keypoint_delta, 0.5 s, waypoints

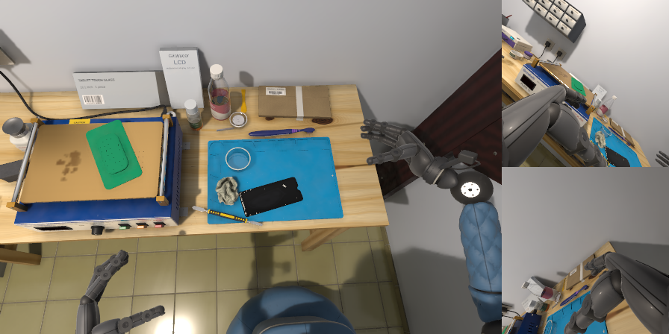R 302 606 327, -98 17 13, 18 28 94, 96, tips 17 -13 122, 29 106 124, 6 107 125, -18 107 121. L -185 568 11, 73 23 64, 65 4 -76, 96, tips 17 13 122, 29 -106 124, 6 -107 125, -18 -107 121. Camera 728, 3 92 39, 100 -3 0

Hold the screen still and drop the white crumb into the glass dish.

R500512500499501500499500500 L500514500500500499500499499
